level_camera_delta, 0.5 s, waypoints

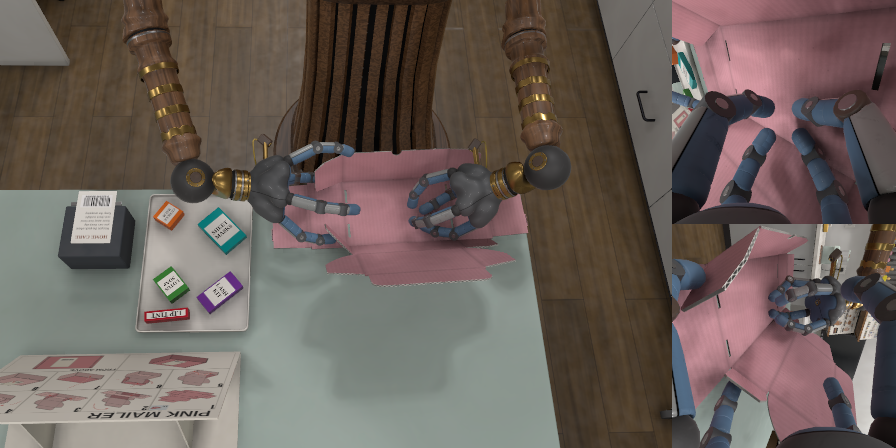R 40 1100 542, 95 30 7, 26 -69 -67, 177, tips 0 -107 173, 89 0 182, 0 89 181, -94 -1 180. L 223 1169 532, -70 71 -2, 49 50 71, 33, tips 0 26 178, 27 0 179, 0 -27 179, -27 0 179. Base. Camera 2040, 3 92 40, 100 -4 0

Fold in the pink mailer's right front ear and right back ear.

R500498500500500503448t501530507i477500498m500477498r525498499 L498508502501500501513t500513505i499500500m500500500r485505505 B500500500
